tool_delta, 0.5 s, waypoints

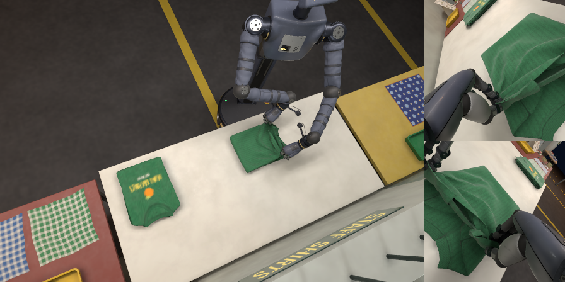R 535 1501 705, 1 100 0, -74 1 -67, 1, tips 16 31 124, 21 47 124, 3 47 125, -13 47 122, -28 49 109. L 613 1501 509, 1 100 1, 92 -1 40, 0, tips 14 -35 124, 21 -49 125, 8 -49 126, -13 -47 122, -27 -49 109. Base. Camera 1584, 10 93 35, 99 -11 0

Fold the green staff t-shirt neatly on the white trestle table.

R508473536496500501499t503533486i498483491m502491495r500500500l500500500 L500530537506500500500t505467485i497520489m497510494l500500500 B500500500
